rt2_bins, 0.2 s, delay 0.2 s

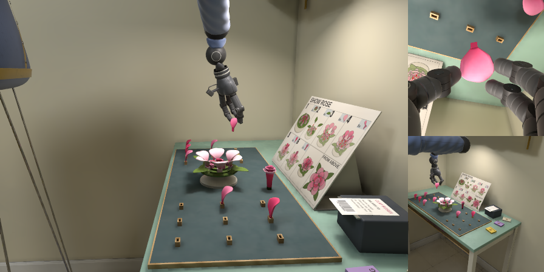R 891 115 982, 36 10 -93, -6 99 8, 36, tips 0 -31 177, 15 31 179, -15 23 177. Base. Camera 435 -926 1174, 28 93 -23, 96 -30 -2

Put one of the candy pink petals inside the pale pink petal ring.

0 109 97 128 126 133 155 220 128 128 128 128 128 128 128 128 128 128 128 128
